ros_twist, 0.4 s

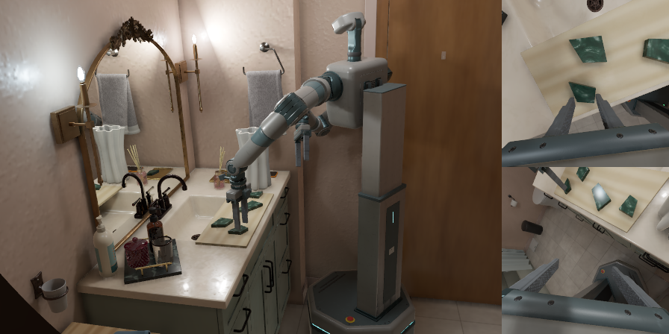R 170 253 185, -35 41 -84, 75 -42 -52, 128. L 107 721 55, 0 0 -100, 30 -95 0, 51. Base. Camera -1256 1882 958, 70 -63 -34, -69 -72 -6

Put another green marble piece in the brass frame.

right_twist: {linear: {x: 0.000, y: 0.000, z: 0.000}, angular: {x: 0.00, y: 0.00, z: 0.00}}
right_gripper: {position: 0.128}
left_twist: {linear: {x: -0.001, y: 0.000, z: 0.001}, angular: {x: 0.00, y: 0.00, z: 0.00}}
left_gripper: {position: 0.074}
cmd_vel: {linear: {x: 0.000, y: 0.000}, angular: {z: 0.000}}
